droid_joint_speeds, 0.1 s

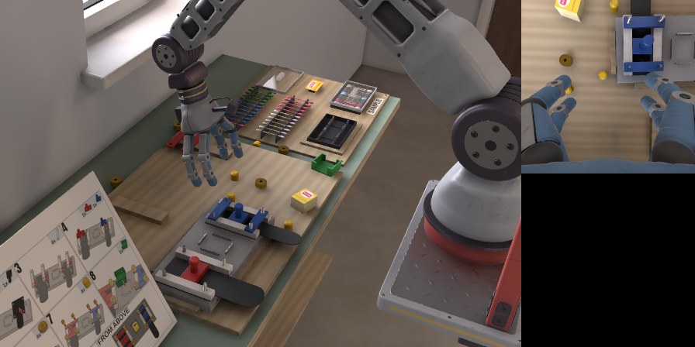R joints 8 52 92 -3 58 -96, 768 -84 99, -37 1 -93, 1 100 1, 99, tips 18 -58 147, 18 58 147, -18 57 146, -18 -58 146. Torso joints 462. Camera 245 1003 899, 30 -77 -56, -91 -40 6

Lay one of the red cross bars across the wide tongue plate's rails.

[0.22, 0.29, -0.69, -0.08, 0.39, -0.19, 0.21, 0.000, 0.000, 0.000, 0.000, 0.000, 0.000, 0.000, 0.000, 0.000, 0.000, 0.000, 0.000, 0.000]
